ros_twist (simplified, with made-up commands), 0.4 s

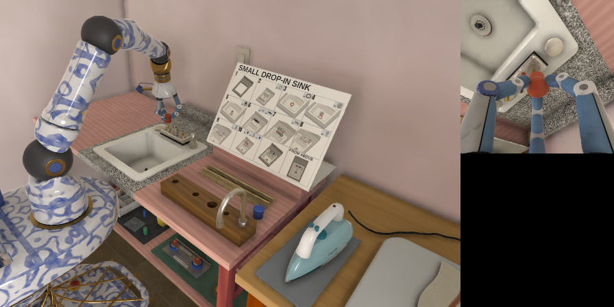R 557 134 818, 11 3 -99, 96 26 11, 26, tips 0 -20 146, 19 11 146, -18 11 145. Base. Camera -183 -779 1340, 68 53 -51, 65 -76 6

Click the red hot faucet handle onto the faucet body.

twist: {linear: {x: -0.002, y: -0.004, z: -0.022}, angular: {x: -0.02, y: 0.12, z: 0.00}}
gripper: {position: 0.011}
thumb: {thumb_x: 0.000, thumb_y: 0.000, thumb_z: 0.000}
index: {index_x: 0.000, index_y: 0.000, index_z: 0.000}
middle: {middle_x: -0.003, middle_y: -0.003, middle_z: 0.001}
cmd_vel: {linear: {x: 0.000, y: 0.000}, angular: {z: 0.000}}
